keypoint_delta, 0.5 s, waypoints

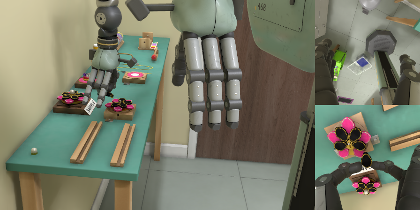R -139 410 1044, -3 100 1, -34 0 -94, 15, tips 0 -18 129, 23 92 138, 0 15 131, -23 91 139. L 58 177 463, 0 100 0, -24 0 97, 126, tips 0 76 145, 23 -74 147, 0 -74 147, -23 -74 147. Base. Camera 488, 2 39 92, 100 -4 0

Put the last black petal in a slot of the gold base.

R516524535497499487502500517t500502499i500502498m500496498r500505496 L499500500500500500500500500 B500500500
